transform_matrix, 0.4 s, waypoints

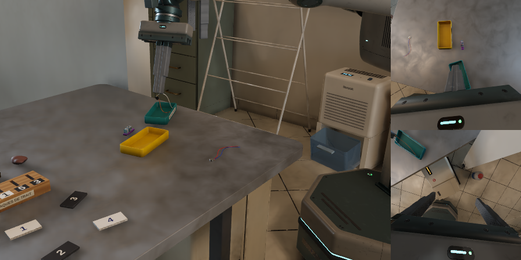R 672 -162 182, 0 0 -100, 0 -100 0, 128. L 844 96 86, 21 32 -92, 83 -56 0, 0. Camera 1034 1140 414, -24 -89 -38, -96 26 1
right matrix: 1.000 0.001 -0.002 0.672 0.001 -1.000 0.000 -0.162 -0.002 0.000 -1.000 0.182; gripper: 0.128
left matrix: 0.520 0.827 0.214 0.844 0.765 -0.562 0.315 0.096 0.381 0.000 -0.925 0.086; gripper: 0.000

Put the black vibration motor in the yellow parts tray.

right matrix: 1.000 0.001 -0.001 0.672 0.001 -1.000 0.000 -0.162 -0.001 0.000 -1.000 0.182
left matrix: 0.525 0.819 0.232 0.849 0.758 -0.574 0.311 0.112 0.387 0.013 -0.922 0.133; gripper: 0.001
